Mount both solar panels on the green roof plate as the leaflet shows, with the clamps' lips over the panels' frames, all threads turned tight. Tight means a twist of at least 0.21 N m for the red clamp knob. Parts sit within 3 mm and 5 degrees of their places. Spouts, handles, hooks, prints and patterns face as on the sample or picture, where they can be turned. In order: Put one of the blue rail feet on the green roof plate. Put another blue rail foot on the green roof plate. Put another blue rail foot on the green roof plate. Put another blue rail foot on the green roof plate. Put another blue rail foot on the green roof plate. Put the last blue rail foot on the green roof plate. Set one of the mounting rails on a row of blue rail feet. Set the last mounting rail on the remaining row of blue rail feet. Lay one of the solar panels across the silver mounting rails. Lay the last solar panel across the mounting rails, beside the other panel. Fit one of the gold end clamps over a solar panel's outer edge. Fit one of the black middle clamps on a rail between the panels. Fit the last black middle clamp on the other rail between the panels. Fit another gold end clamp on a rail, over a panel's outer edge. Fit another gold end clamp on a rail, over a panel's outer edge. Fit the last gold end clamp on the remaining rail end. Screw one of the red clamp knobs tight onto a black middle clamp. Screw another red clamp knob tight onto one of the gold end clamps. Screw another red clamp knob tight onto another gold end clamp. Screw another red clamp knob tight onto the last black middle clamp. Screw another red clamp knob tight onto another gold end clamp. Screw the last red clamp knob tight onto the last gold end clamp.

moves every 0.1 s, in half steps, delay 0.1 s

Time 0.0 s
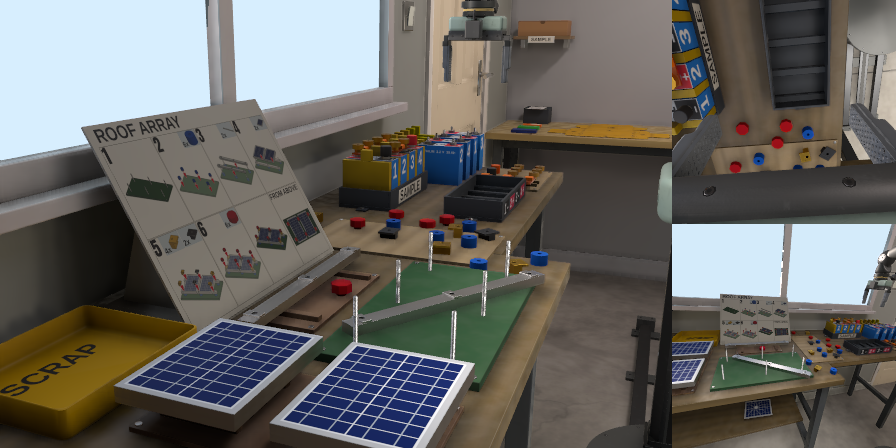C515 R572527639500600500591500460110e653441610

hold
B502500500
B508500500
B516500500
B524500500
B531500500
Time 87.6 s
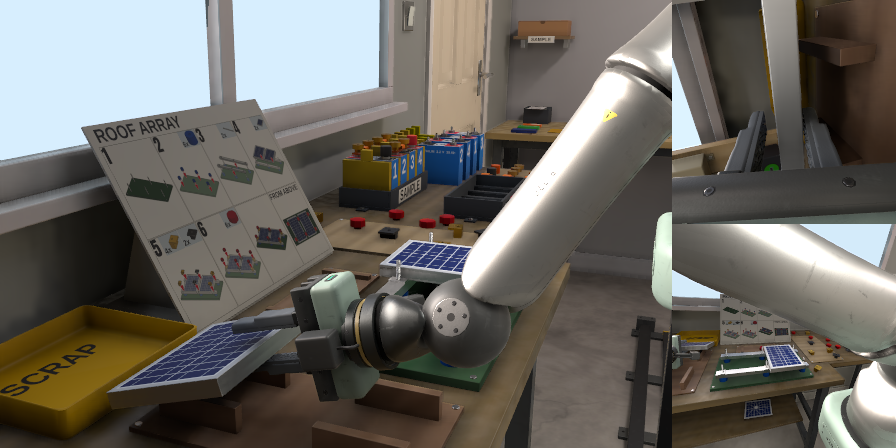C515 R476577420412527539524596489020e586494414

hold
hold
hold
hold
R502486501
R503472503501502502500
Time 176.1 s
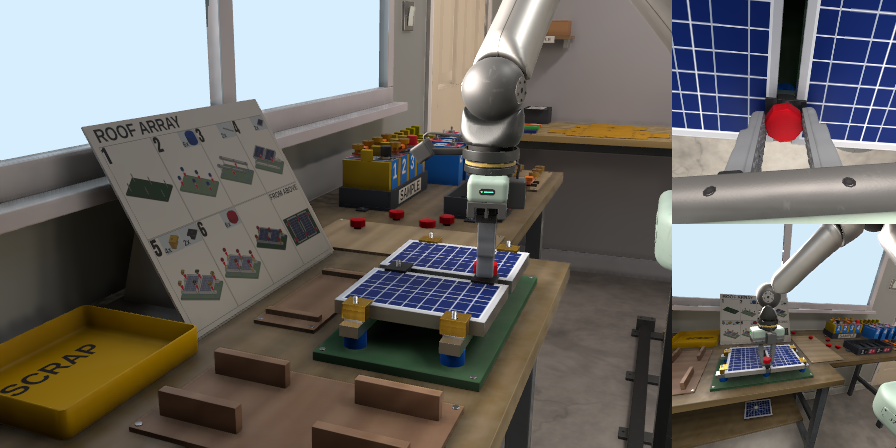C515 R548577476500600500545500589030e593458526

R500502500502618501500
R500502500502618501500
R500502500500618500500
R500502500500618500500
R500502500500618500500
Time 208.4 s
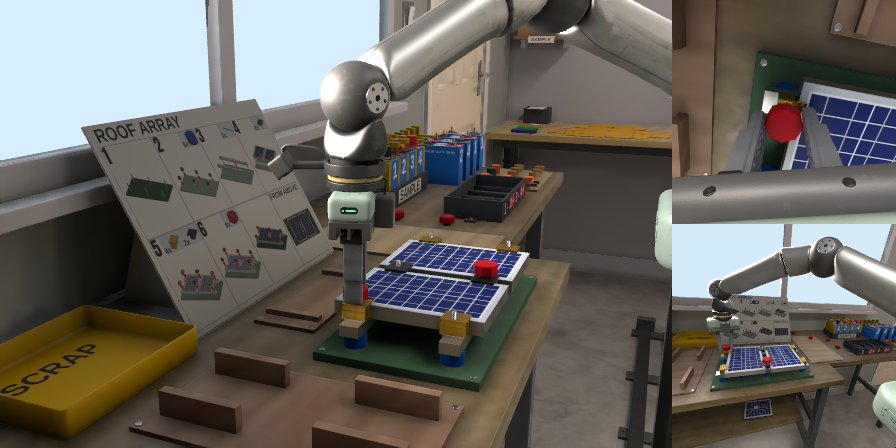C515 R505577453500600499535500594031e573488505

R500500500502618501500
R500500500500618500500e510492482
R500502500500618500500
R500502500501618498500
R500502500501620498500
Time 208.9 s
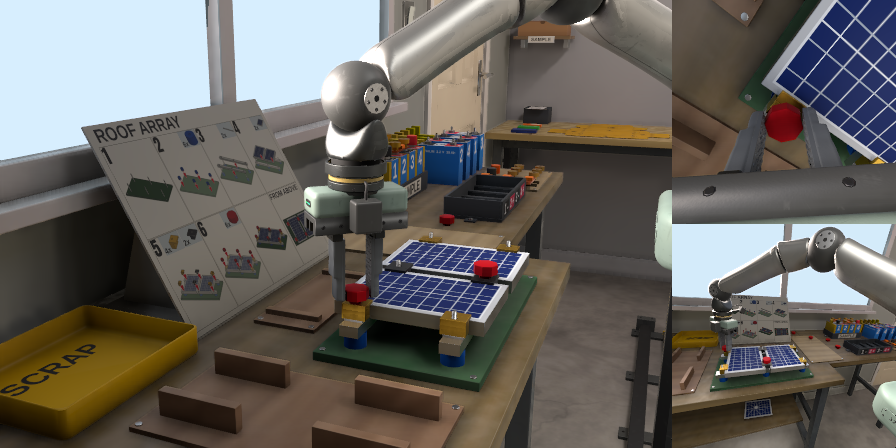C515 R505577453500600500600500509031e576486499

R500500500500620500500
R500500500500618500500
R500500500501618498500
R500500500501618498500
R500500500500618500500
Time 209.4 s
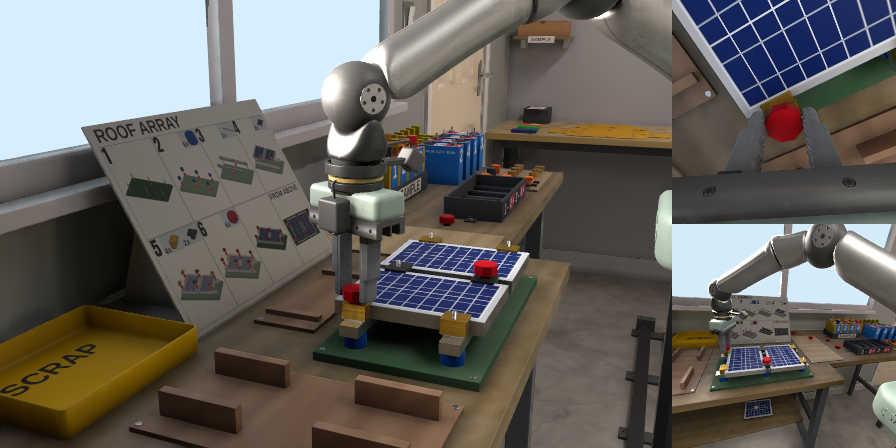C515 R505577453500600500551500414031e579485492

R500500500500618500500
R500500500500618500500
R500500500500618500500
R500500500500618500500e508502481
R500500500500618500500
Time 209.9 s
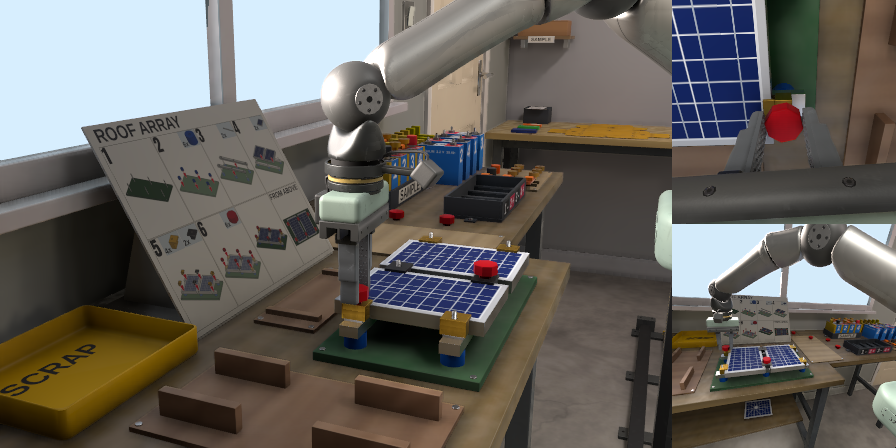C515 R505577453500600500445500417031e583485486

R500500500500618500500
R500500500500618500500
R500502500501618498500
R500502500501618498500
R500500500501618498500
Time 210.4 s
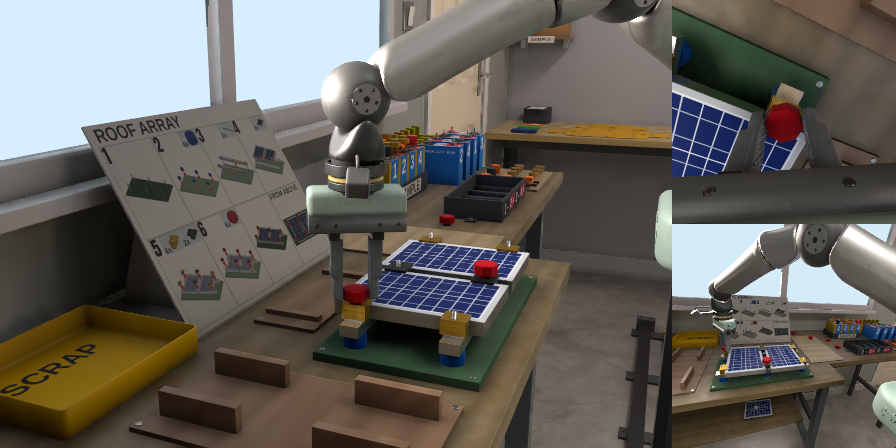C515 R505577453500600499403500524031e586487479

R500500500500618500500
R500502500500620500500
R500502500501614498500
R500502500501576498500
R500500500502530501500
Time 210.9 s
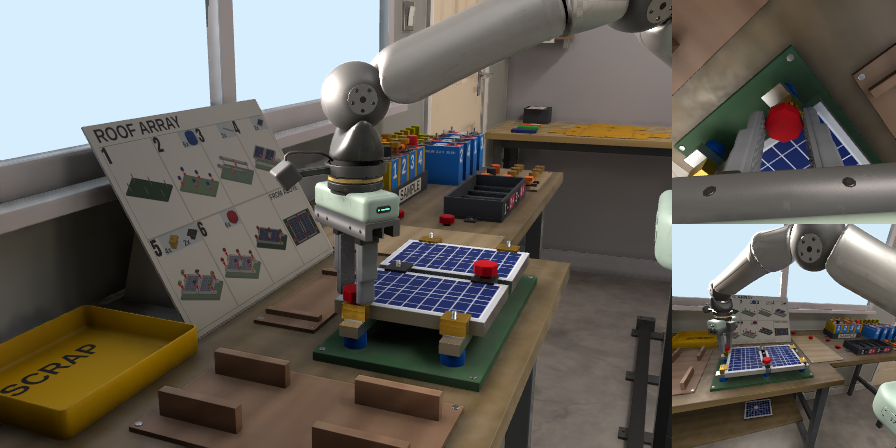C515 R505577453500600500463501593032e588490474

hold
hold
R500500500500500500515
hold
hold
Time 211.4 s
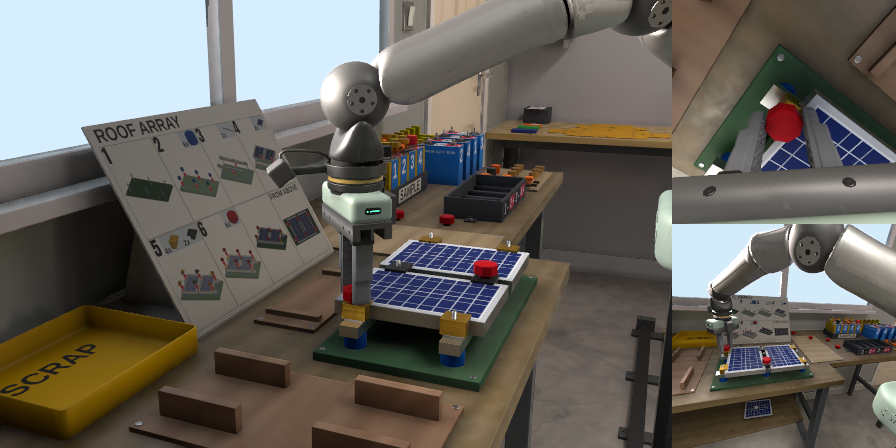C515 R505577453500600500468500595045e588490474

hold
hold
R500490500
R500474500
R500454506500496500500
R501444517500488500500
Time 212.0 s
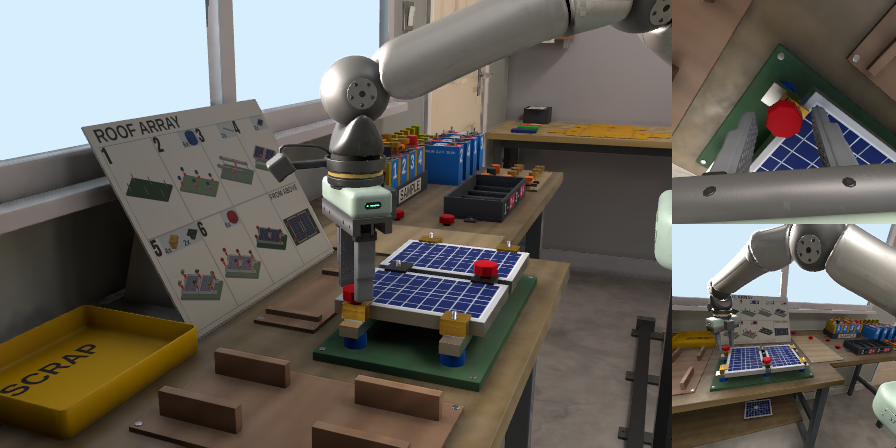C515 R505573453500600500468500595046e589487475

R502454547500466500500
R504476576500444500500
R504496602500426500500
R507508615500416500500
R507514621500412500500
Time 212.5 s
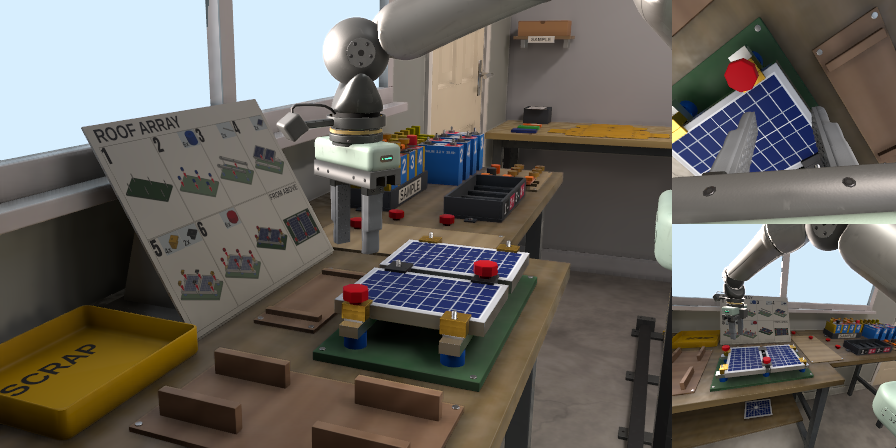C515 R505566472500600500428500569046e590475486

R505514621500410500500
R505514621500408500500
R507514621500408500500
R507512621500410500500
R505512621502410501500
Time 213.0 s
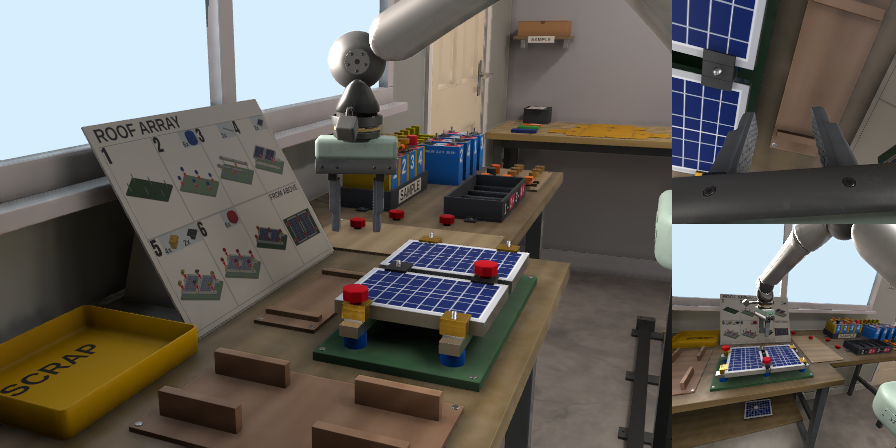C515 R507570506500600499400500491046e586468507

R504514623502408501500
R507514621501408498500e489496591
R507514621501410498500
R504514623500410500500
R505514621500408500500
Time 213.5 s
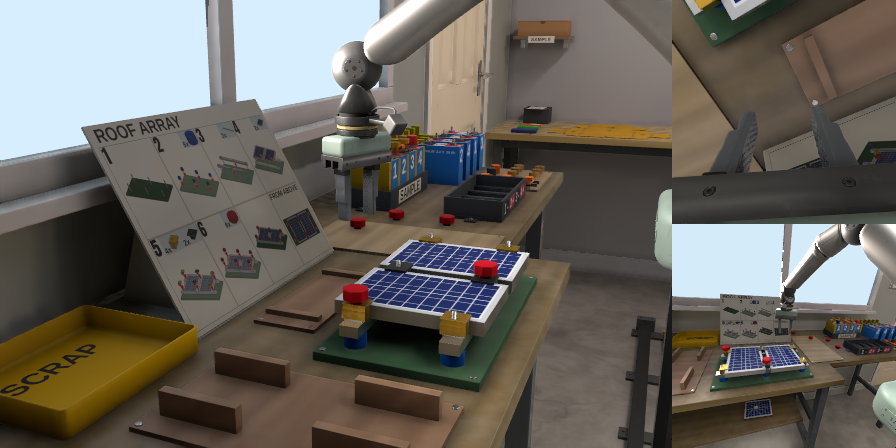C515 R507573539500600500442500419046e583467531

R507512621500410500500
R507514621500410500500
R507514621500408500500
R505514621500410500500
R506514617500414500500
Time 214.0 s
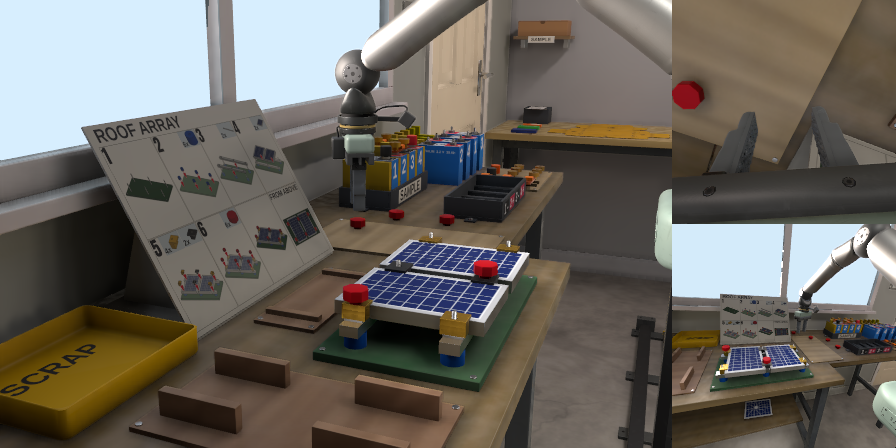C515 R508577573500600500524500403046e583473555

R506522598500426500500
R503528572499444502500
R500528540502468501500
R499522516502488501500
R499512502
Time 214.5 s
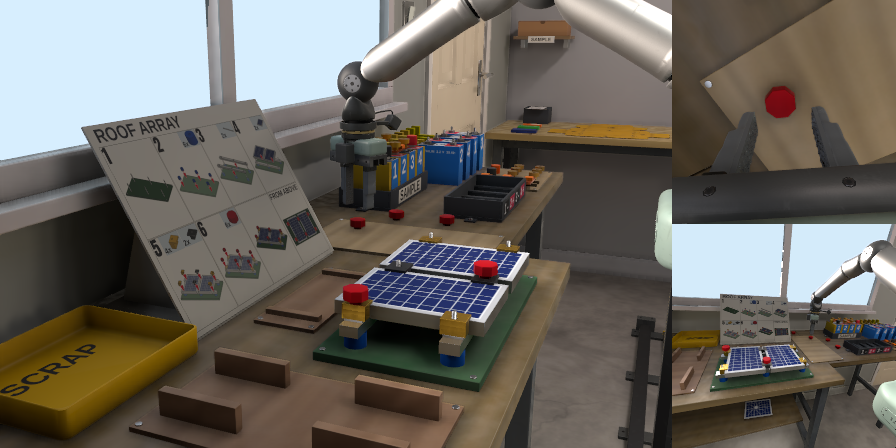C515 R509583593500600500569500427046e583481567

hold
hold
R500510500
R502520501
R500528500
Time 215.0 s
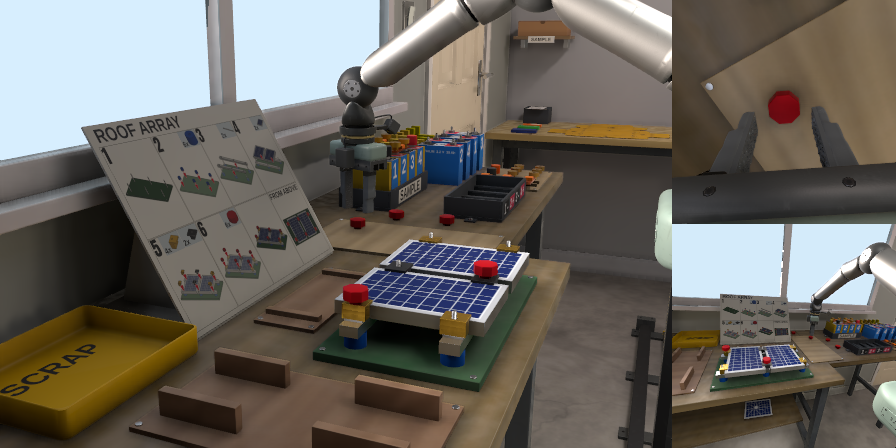C515 R509586593500600500569500427046e582482567

R501530498
R500526500
R500514500
hold
hold
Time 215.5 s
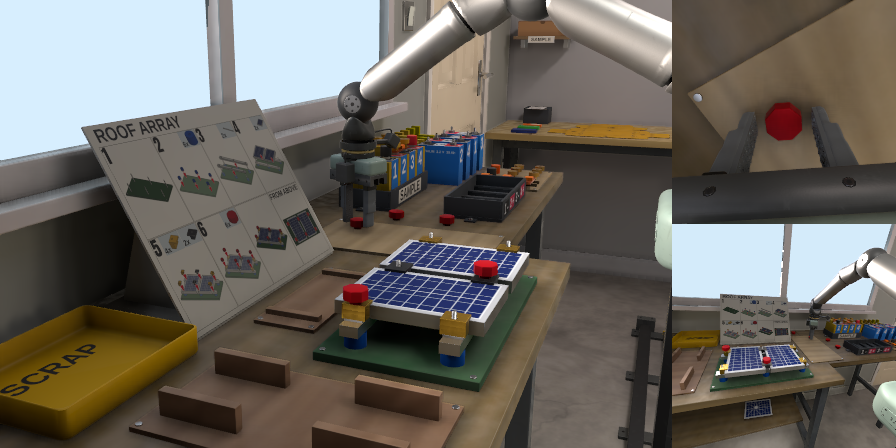C515 R509591593500600500569500427046e581484567

R500500500500500500460
R500500500500500500460
R500500500500500500469
hold
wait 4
R500488500
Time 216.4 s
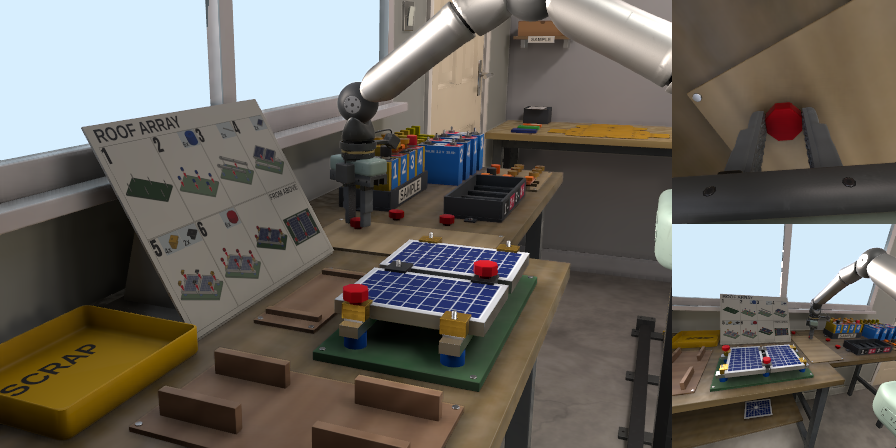C515 R509591593500600500569500427030e581484567

R502474494500496500500
R504464474500484500500
R508460448500468500500
R511466417500448500500e521456479
R514476393500434500500
